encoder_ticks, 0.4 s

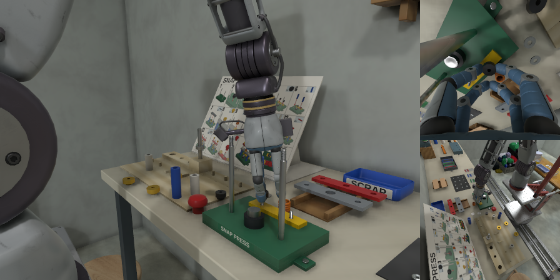R joints -11 22 128 -16 27 -19, 733 50 879, 10 -11 -99, 72 69 0, 18, tips 19 -18 146, 18 16 146, -18 4 146, -18 -6 146. Torso joints 374. Camera 325 -316 1104, 57 79 -22, 81 -59 -2
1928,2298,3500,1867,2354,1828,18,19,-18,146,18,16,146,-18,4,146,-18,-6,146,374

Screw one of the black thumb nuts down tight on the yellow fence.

1929,2298,3494,1878,2367,1816,3,19,-5,141,18,-1,138,-18,-16,136,-18,14,136,374
